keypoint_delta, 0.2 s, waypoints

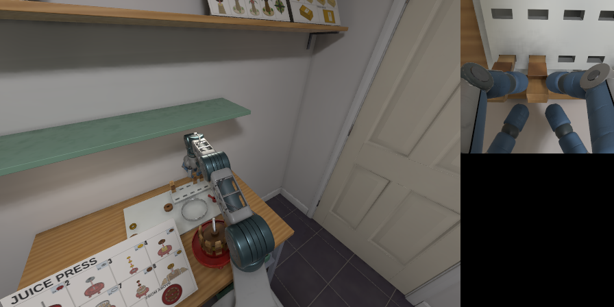R -225 665 785, -13 97 18, -97 -16 18, 34, tips 0 -27 157, 26 0 157, 0 27 157, -27 0 157. Base. Camera 781, 0 55 83, 100 0 0

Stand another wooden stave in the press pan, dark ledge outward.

R500507500492499502508501499t500504500i495500500m500496500r504500500 B500500500
